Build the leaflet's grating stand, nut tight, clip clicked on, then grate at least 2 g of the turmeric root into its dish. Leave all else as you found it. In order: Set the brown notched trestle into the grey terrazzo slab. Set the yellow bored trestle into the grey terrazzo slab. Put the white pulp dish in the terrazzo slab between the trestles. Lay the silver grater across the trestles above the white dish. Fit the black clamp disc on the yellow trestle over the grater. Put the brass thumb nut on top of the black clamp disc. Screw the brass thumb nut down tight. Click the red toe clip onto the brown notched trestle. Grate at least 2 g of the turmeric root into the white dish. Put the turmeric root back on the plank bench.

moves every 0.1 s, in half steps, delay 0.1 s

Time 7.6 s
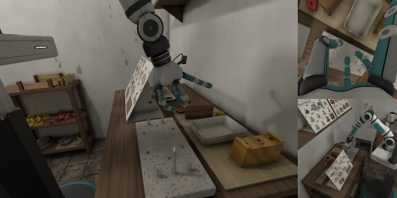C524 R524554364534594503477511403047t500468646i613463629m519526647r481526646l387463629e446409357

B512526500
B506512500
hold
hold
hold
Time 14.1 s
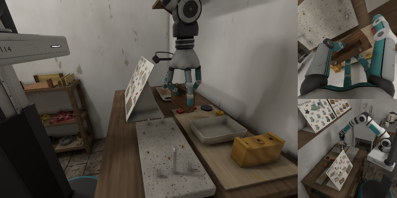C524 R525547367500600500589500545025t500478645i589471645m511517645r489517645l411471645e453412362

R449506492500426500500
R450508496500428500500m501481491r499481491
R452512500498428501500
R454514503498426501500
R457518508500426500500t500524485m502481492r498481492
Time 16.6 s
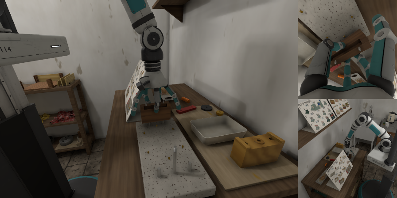C524 R501565373500600498483502599025t500478646i589471645m512516645r488516645l411471645e452413367

R499520498
R499518498
R499510498
R496504497
hold
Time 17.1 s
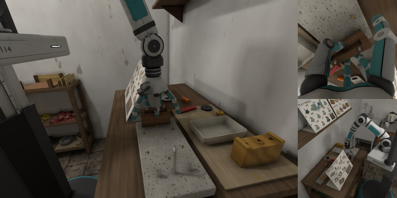C524 R501569373500600498483502599026t500478646i589471645m512516645r488516645l411471645e454416367

hold
Rt500520489m501487495r499487495
Rt500507497m501496499r499496499
Rt500499500m501500500r499500500
Rm501500500r499500500
Rm501500500r499500500
Rt500500499m501500500r499500500
Rt500498500i502499499m503502500r497502500l498499499
Rt500496500m504504500r496504500
Rt500496500
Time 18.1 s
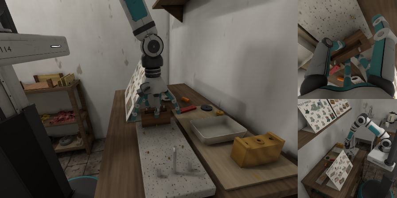C524 R501570373500600498483502599032t500474646i590471644m514519646r486519646l410471644e455416367

Rt500498500i507498497l493498497
Ri511496493m501502500r499502500l488496493
Ri513496492m501502501r499502501l487496492
Ri512496491l488496491
Ri509497494l490497493
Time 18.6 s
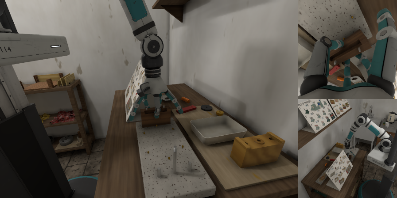C524 R501570373500600498483502599041t500471646i602467637m517523646r483523646l398467637e455416367

Ri507498495l493497494
R499496498i505498496l495498496
R499484498t500499501i504499497l498499498
R499468498l496499496
R502448495500502500500l498499498
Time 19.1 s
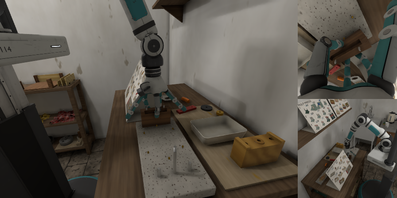C524 R501568373500600498483502599042t500471647i612464630m517523647r483523647l389464631e453414367

R512436489502502495500t500499500m501502500r499502500
R537444472504504482500t500495500m503505500r497504500l498500498
R561460457505504468500t500492500m505507500r495507500l499500499
R567474451504504459500t500491500m506508500r494508500
R563484453501502453500l498499498
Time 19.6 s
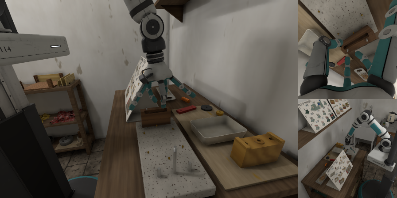C524 R512555366517598501486502599054t500464647i613464629m520528647r480528647l389464631e447406361

R560490455499502450500
R561492457497500449500m501501500r499501500l498499498
R561494454495500450500
R562496451493502451500
R572496448491502459500
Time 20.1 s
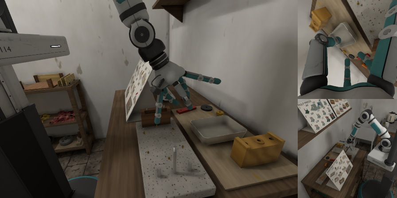C524 R531552355558581499489509599064t500460647i613464629m524533647r476532647l387463629e451410355

R580498446490502474500
R584498446494502501500
R584500449498500524500
R575498454499498539500
R564500459501498543500
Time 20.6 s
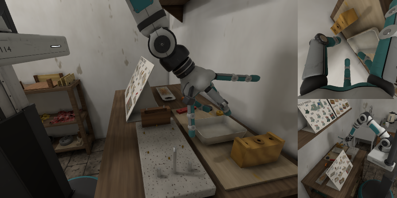C524 R553552341560580494490515598064t500460647i613464629m524533647r476532647l387463629e457420350

R556500464502498540500
R549502468503498535500
R545504470503498530500
R540508473503498526500
R537514477504500519500
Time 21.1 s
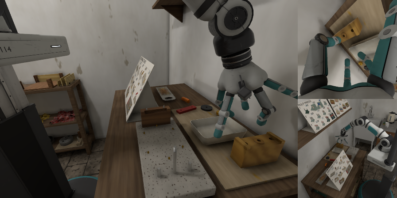C524 R567554332530595497484508598064t500460647i613464629m524533647r476532647l387463629e465439345

R536516478503500514500
R521518484502500508500
R507520492
R501512497
R497506499
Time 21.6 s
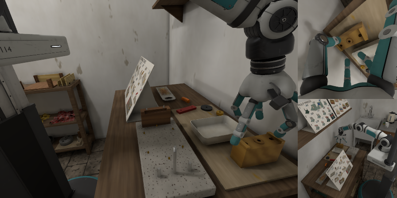C524 R573560328520598499484505599064t500460647i613464629m524533647r476532647l387463629e469456343

hold
hold
hold
R498510501
R498524501
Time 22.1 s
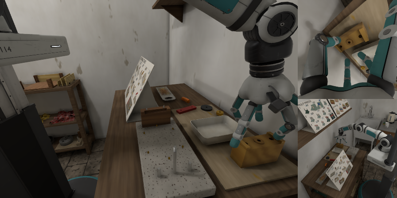C524 R574561328521598498484505599064t500460647i613464629m524533647r476532647l387463629e469457343

R498534501
R498538501
R497542499
R497540499502502499500t500503500m499499500r501499500
R497532499t500506500m497496500r503496500
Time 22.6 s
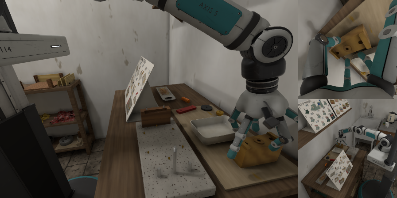C524 R574572329521598499484505599064t500461647i613464629m524532647r476532647l387463629e469467343

R497524499500500500500t500509500m495493500r505493500
R496512497t500508500m494491500r507491500
R497502499t500506500m497496500r503496500
Rt500501500m497496500r503496500
Rt500510496i498500501m495493497r504493497l502501502
Rt500519491i496501504m491487493r509486493l504502504
